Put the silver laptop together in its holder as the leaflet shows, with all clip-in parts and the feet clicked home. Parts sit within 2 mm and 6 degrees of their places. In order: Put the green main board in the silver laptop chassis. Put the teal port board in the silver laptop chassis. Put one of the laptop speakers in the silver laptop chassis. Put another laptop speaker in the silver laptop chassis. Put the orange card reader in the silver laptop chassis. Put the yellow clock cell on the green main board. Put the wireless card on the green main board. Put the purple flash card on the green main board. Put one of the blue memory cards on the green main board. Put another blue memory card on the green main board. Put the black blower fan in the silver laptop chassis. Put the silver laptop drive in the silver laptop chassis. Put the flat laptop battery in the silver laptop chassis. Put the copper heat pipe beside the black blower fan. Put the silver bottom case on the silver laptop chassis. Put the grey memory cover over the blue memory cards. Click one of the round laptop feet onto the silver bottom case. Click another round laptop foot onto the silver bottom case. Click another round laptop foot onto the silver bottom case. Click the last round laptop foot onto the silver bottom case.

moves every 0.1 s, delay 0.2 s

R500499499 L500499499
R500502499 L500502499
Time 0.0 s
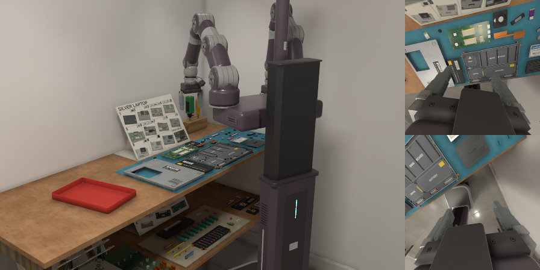C517 R587636800500600501586500551094e592513778 L485632788500600499586500551094e501523743

R500509499e500510501 L500509499e500510501
R500517499e500518500 L500517499e500518500
R500523499e500523500 L500523499e500523500
R500523499e499524502 L500523499e500523501
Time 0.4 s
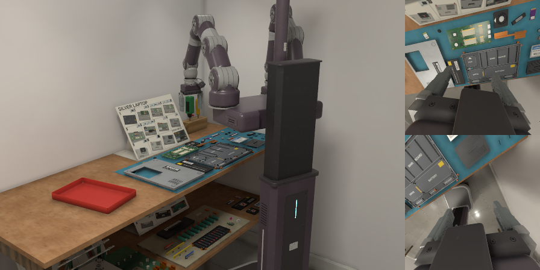C517 R587639800500600501586500551094e592514779 L485635788500600499586500551094e501525743

R500520498e500521500 L500520498e500522500
R500513498e501515497 L500513498e501516498
hold
hold
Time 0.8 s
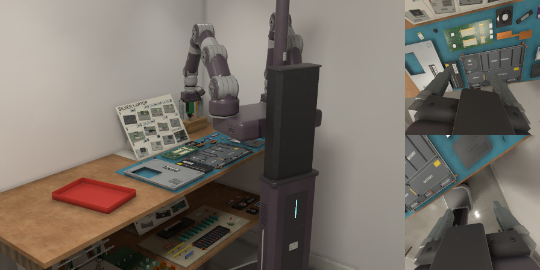C517 R587648800500600501586500551094e592524779 L485644788500600499586500551094e501534744

hold
hold
hold
B501498503
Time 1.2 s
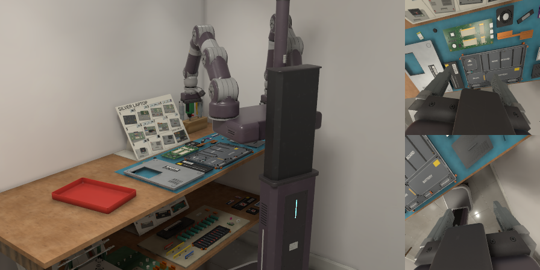C517 R587649800500600501586500551094e592525778 L485645787500600499586500551094e501536743

B506491513
B514479529
B522468545
B529459558
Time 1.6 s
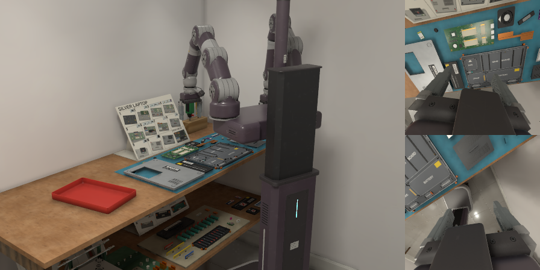C517 R586648802500600501585499553094e592525780 L483645787501600499585500553094e501536744

B533453566
B535450570
B534452569
B531456563
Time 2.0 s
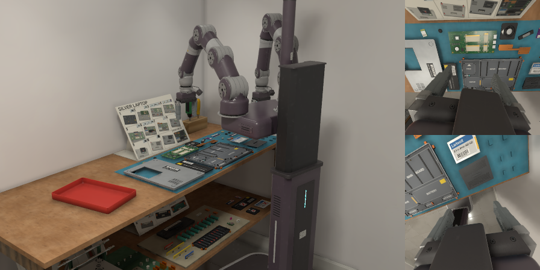C517 R576649824500600501574500567094e586525800 L478645792501600499574500567094e502536750

B525464551
R500498496 L500499496 B518474538
B510487520
hold
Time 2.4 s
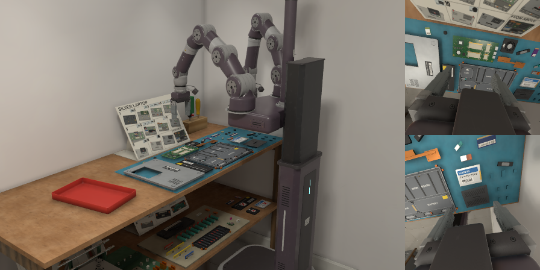C517 R563649843500600500562500578094e576525822 L471645795501600499562500578094e502536758

hold
hold
hold
hold
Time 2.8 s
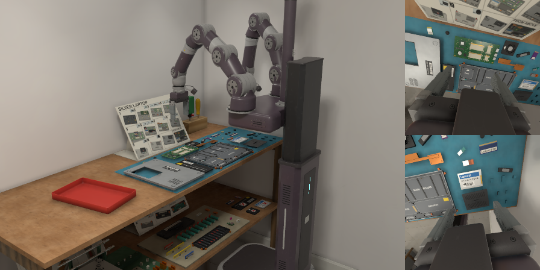C517 R560649843500600501560500580094e573525826 L470645794501600500560500580094e502536759

hold
hold
hold
hold
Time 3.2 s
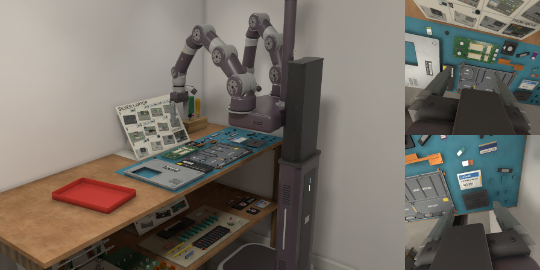C517 R561649844500600500560500580094e573525826 L470645795501600499560500580094e502536759

hold
L500504500500506500485
L500509501500513500500
L501517501500522500500
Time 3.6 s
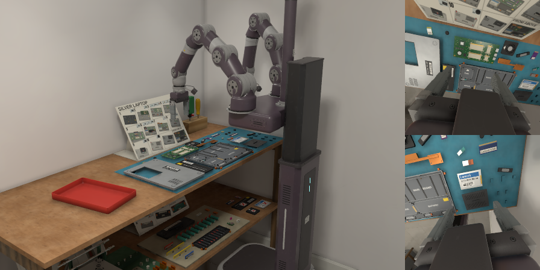C517 R561649844500600501560500580094e573525826 L470645794501600499561500579093e502536759

L501523501500529500500
L501527501500534500500
L501527502501535500500
L501527502501535500500
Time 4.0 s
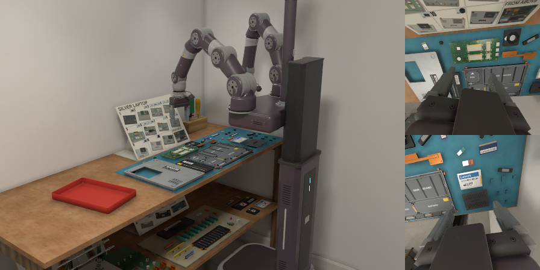C517 R561649844500600501560500580094e573525826 L470653795501600499584500554079e500541762

L501527502500535500500
L501527502500535501500
L501527501501535501500
L501527502501535500500
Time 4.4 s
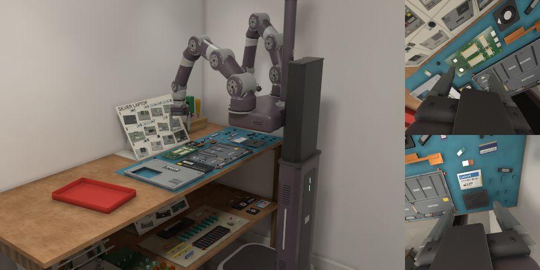C517 R561649844500600501560500580094e573525826 L470665796501600499600499506079e497549766

L500527502500535500500
L500526502500532500500
L501525501501527500500
L501521500501517501500
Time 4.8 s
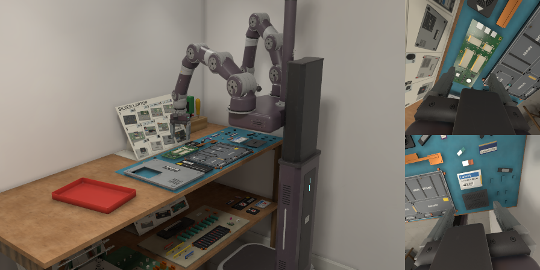C517 R561649844500600501560500580094e573525826 L470677797501600499590498457079e494558770

L501516499501508501500
L500508500
L500502499500500500500
L500499499
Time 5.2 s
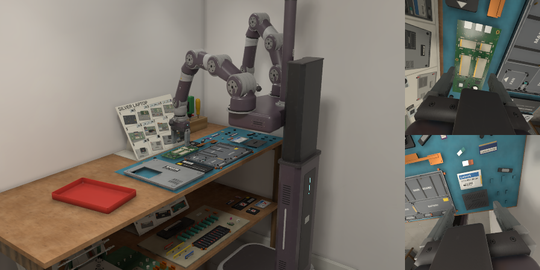C517 R561649844500600501560500580094e573525826 L471685798501600499579499439079e493566772

hold
hold
hold
L501498499
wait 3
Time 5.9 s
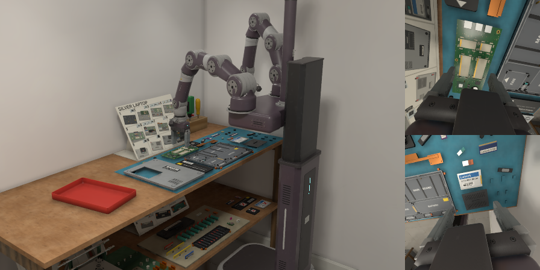C517 R561649844500600501560500580094e573525826 L471685798501600499579499439079e493567772

L500505498
L500512498
L500516499
L500517500
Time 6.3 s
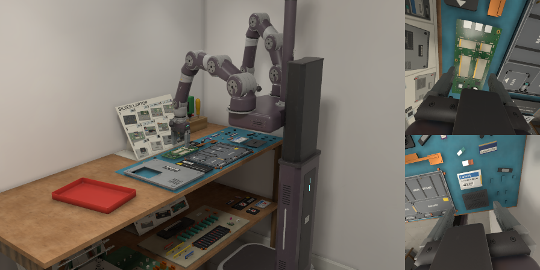C517 R561649844500600501560500580094e573525826 L471687797501600499579499439079e493567772

L501514499
L501510499
hold
L500501499
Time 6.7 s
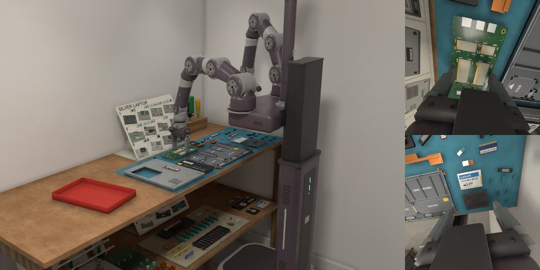C517 R561649844500600501560500580094e573525826 L471693797501600499579499439079e492573773

hold
hold
hold
L500500500500500500484
hold
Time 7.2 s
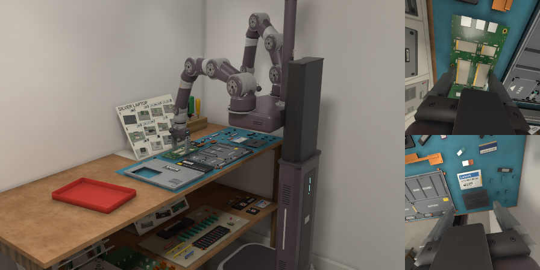C517 R561649844500600501560500580094e573525826 L471694797501600499579499439079e492575773

L501500499
hold
L501498499
L501491499500500500490
L502480499
L513470501
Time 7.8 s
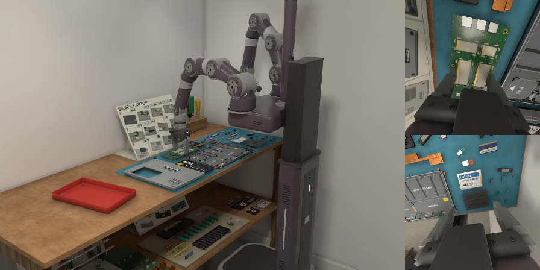C517 R561649844500600501560500580094e573525826 L471694797501600499579499439069e492575773

L528467503
L545476505500500500500
L556488506
L562496507
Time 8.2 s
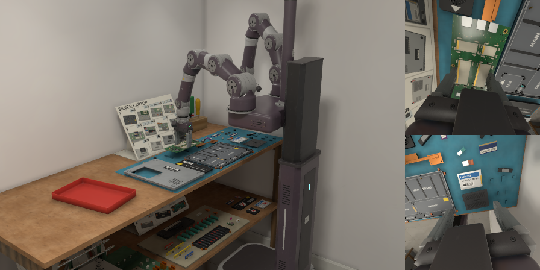C517 R560649844500600501560500580094e573525826 L476684798500600499579499439069e496564773

L561499508501500499500
L560501507
L555503506
L544508504
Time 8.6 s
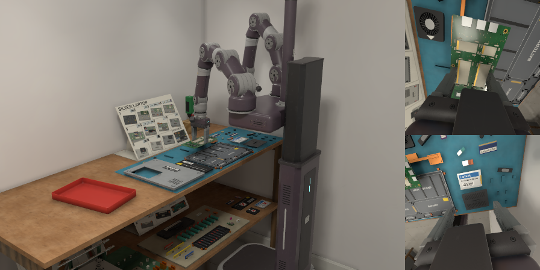C517 R561649844500600501560500580094e573525826 L500681802499600500579500439069e511558779

L531514503
L516516501
L506515500
L501511499
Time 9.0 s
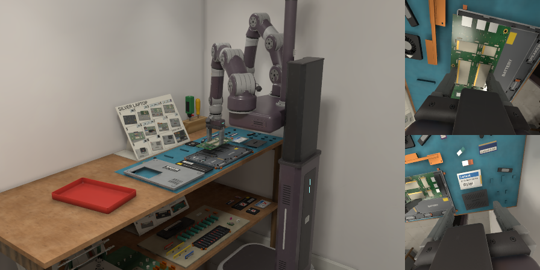C517 R561649844500600501560500580094e573525826 L518684804500600500579500439069e523560784

L500508499
hold
hold
hold
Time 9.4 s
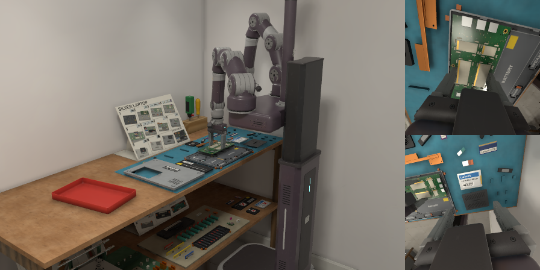C517 R561649844500600501560500580094e573525826 L519690804500600500579500439069e524565785

L500502498
L500506498
L500506498
L500504499
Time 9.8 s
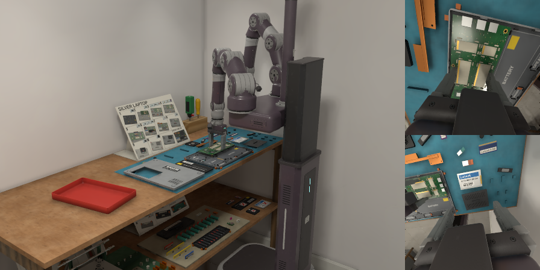C517 R561649844500600501560500580094e573525826 L519691804500600500579500439069e524566786

L500502499
L501503499
L500504499
L500506499
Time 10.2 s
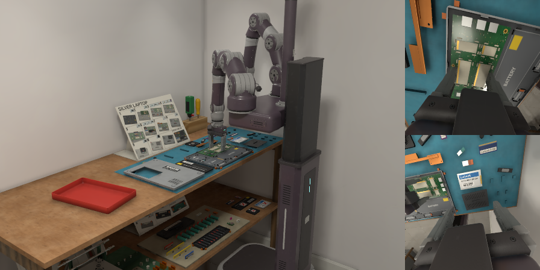C517 R561649844500600501560500580094e573525826 L519693804500600499579500439069e524568786

L500508498
L500510498
hold
L500510498
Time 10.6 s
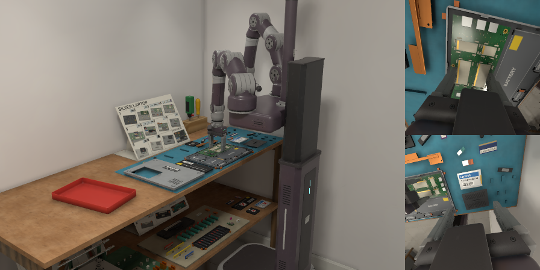C517 R561649844499600501560500580094e573525826 L519693804500600500579500439069e524568786

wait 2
L500504498
L500501498501500500510
L500500498501500500506
hold
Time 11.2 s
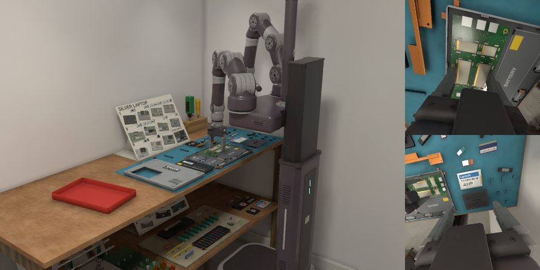C517 R561649844499600501560500580094e573526826 L519693804500600499579499439069e524568786

hold
R499500499500501500460 L500498498
R494505502500506500460 L500490499
R487512506500512500460 L499479499500499501500
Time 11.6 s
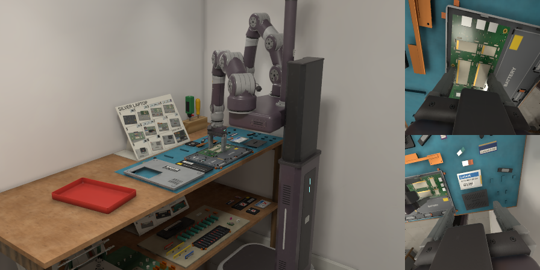C517 R561649844500600501560500580094e573525826 L519693804500600500579500439075e524568786

R478523512500522500500 L492467495500496500500
R469531517500530500500 L483461488500491500460
R464535519501535500500 L467469480500483500460
R462536520501536500460 L453483473500475500468
